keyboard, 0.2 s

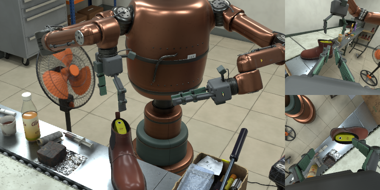R -96 733 1172, 6 100 -7, 51 -9 -86, 138. L 136 725 1186, -97 22 -11, -7 18 98, 20. Camera 1906, 1 51 86, 100 -1 0

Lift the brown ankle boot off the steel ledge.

R> d15 s25 i3 e8 j1 L> a10 f19 s1 i3 q5 j6
